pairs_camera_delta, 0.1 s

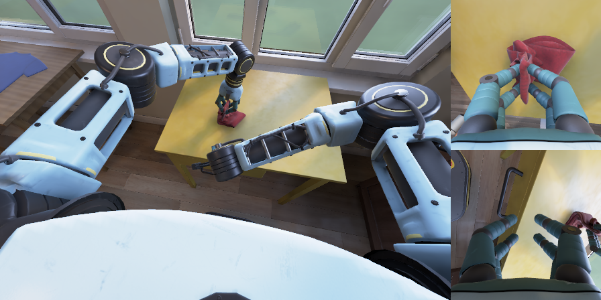R -11 35 563, -5 3 100, -20 -98 2, 26, tips 18 -21 131, 19 21 131, -19 21 131, -19 -21 131. L 5 -180 656, -17 41 89, 93 37 1, 1, tips 20 7 131, 19 -11 132, -19 -9 132, -19 8 131. Base. Camera 1265, 0 -47 -88

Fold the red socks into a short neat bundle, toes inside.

R: position x=-19 y=+40 z=+0 rotation rx=+4.4 ry=+2.5 rz=+10.0 grip=-1 thumb thumb_x=+0 thumb_y=+0 thumb_z=+0 index index_x=+0 index_y=+0 index_z=+0 middle middle_x=+0 middle_y=+0 middle_z=+0 ring ring_x=+0 ring_y=+0 ring_z=+0 | L: position x=+24 y=+20 z=+11 rotation rx=+3.4 ry=-4.9 rz=+8.9 grip=-1 thumb thumb_x=-1 thumb_y=-25 thumb_z=-15 index index_x=+0 index_y=+38 index_z=-27 middle middle_x=+0 middle_y=+37 middle_z=-26 ring ring_x=+0 ring_y=-35 ring_z=-26
